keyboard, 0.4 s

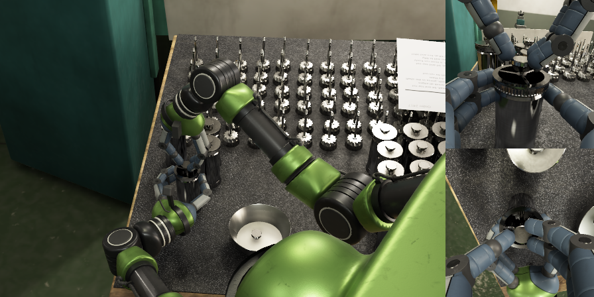R -94 1015 1063, 0 100 0, 96 0 -26, 11, tips 0 -14 145, 12 14 146, -12 15 147. L -93 1059 1055, 20 1 98, 98 0 -20, 45, tips 0 31 145, 12 -32 146, -12 -30 146. Camera 1157, -1 68 73, 100 1 0

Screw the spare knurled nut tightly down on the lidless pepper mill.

R> d1 r9 q17 x5 index 0 -1 1 middle 0 -1 0 L> x15
